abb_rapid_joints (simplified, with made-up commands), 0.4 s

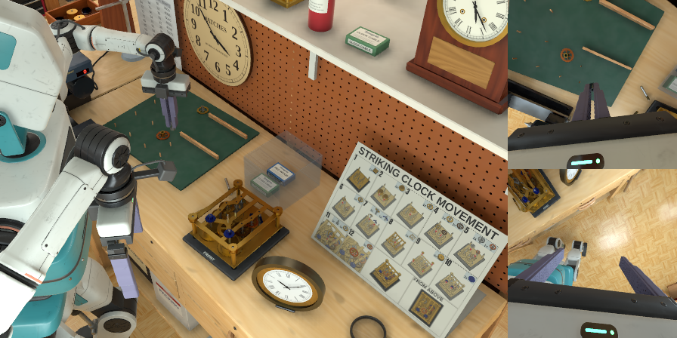R joints 158 55 -114 109 -43 110 -125, 301 -265 411, 0 0 -100, 0 -100 0, 128. L joints 90 92 -85 120 -88 94 -79, 333 430 143, 0 0 -100, 96 -30 0, 7. Torso joints 352. Base. Camera 465 -866 1199, 6 71 -70, 100 -10 -1
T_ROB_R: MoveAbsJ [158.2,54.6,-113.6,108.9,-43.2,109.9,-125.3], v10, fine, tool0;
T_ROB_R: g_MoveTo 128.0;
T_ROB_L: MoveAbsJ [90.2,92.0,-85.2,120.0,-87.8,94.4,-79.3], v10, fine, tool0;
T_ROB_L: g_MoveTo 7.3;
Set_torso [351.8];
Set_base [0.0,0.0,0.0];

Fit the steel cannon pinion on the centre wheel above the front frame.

T_ROB_R: MoveAbsJ [158.2,54.6,-113.6,108.9,-43.1,109.9,-125.3], v10, fine, tool0;
T_ROB_L: MoveAbsJ [93.7,73.0,-85.3,120.4,-84.9,96.6,-59.6], v300, fine, tool0;
T_ROB_L: g_MoveTo 0.0;
Set_base [-0.1,0.0,0.0];
